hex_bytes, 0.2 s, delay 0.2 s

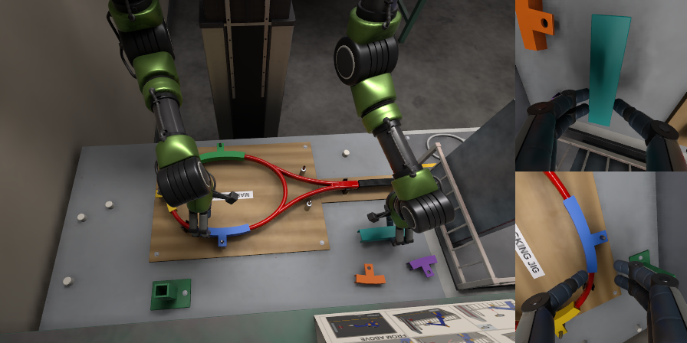R -116 708 224, -2 95 -30, -10 -30 -95, 34, tips 0 -26 145, 12 25 146, -12 25 147. L 392 785 227, 21 96 -20, -10 22 97, 29, tips 0 24 145, 12 -22 147, -12 -22 147. Base. Camera 825, 2 89 46, 100 -2 0

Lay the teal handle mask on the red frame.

800800800800800800BAF80080080080080080080080080076E9DC72A800800800E4D8007F47F380080D7F380080D7F5800800800
